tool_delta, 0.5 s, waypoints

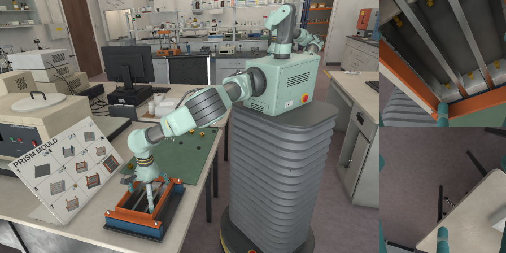R 490 319 1372, 0 100 0, -98 0 22, 142, tips 0 -82 147, 71 41 147, -71 41 147. L -187 610 664, -1 100 1, -96 -2 30, 142, tips 0 83 141, 73 -41 144, -72 -41 144. Base. Camera 692, -3 44 90, 100 6 0

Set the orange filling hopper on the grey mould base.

R500500500500500500500 L500499505500500500500t500516493i505491495m494490495 B500500500
